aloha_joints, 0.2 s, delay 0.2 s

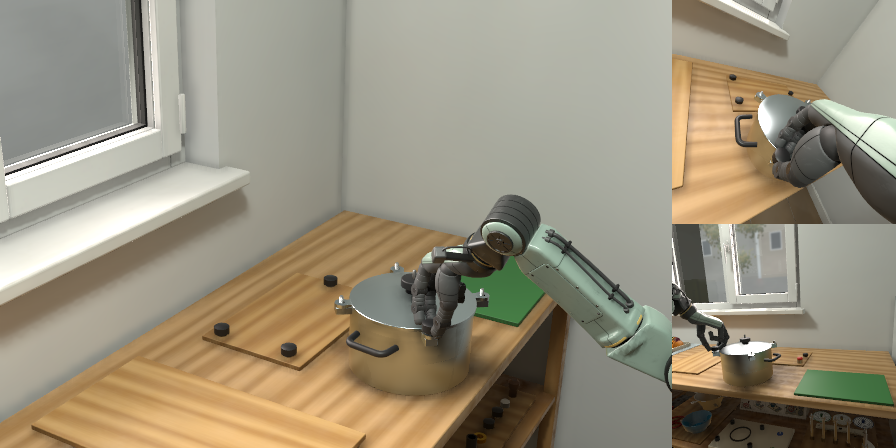R joints -34 -8 137 -30 -98 50, 446 140 939, 11 11 -99, 90 -43 5, 23, tips 17 35 149, 31 76 150, 8 78 150, -13 48 73. Torso joints 665. Base. Camera -447 1210 1662, 67 -64 -37, -68 -73 2
[-0.595, -0.146, 2.398, -0.525, -1.718, 0.868, 0.20, 0.017, 0.035, 0.149, 0.031, 0.076, 0.150, 0.008, 0.078, 0.150, -0.013, 0.048, 0.073, 0.665, 0.000, 0.000, 0.000]

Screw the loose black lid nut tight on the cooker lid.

[-0.649, -0.123, 2.374, -0.623, -1.788, 1.015, 0.06, 0.021, 0.044, 0.147, 0.030, 0.072, 0.149, 0.007, 0.073, 0.148, -0.013, 0.049, 0.069, 0.665, 0.000, 0.000, 0.000]
